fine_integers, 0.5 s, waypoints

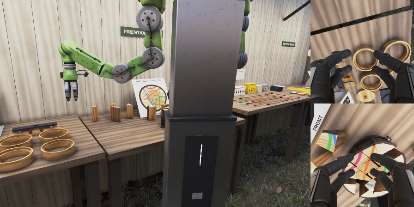R 485 -18 165, -2 -2 -100, -39 -92 2, 32, tips 19 -24 146, 18 24 146, -18 25 147, -18 -24 147. L 183 608 249, 0 0 -100, -98 -21 0, 43, tips 18 29 147, 18 -30 147, -18 -29 146, -18 30 146. Base. Camera -880 268 484, 96 -10 -25, -10 -100 2
48452,-1768,16511,30604,-6197,-188,3197,1872,-2384,14640,1842,2413,14626,-1842,2466,14664,-1842,-2441,14655,18304,60819,24931,-24425,19705,-11,4310,1843,2929,14657,1842,-2981,14654,-1842,-2935,14633,-1842,2985,14623,0,0,0

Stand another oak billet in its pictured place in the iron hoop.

50068,8251,16550,27572,-14961,-72,3684,1872,-2684,14640,1842,2613,14626,-1842,2666,14664,-1842,-2641,14655,18280,60811,24941,-24424,19699,-17,4324,1843,2921,14655,1842,-2988,14649,-1842,-2923,14661,-1842,2943,14618,9,-12,-2
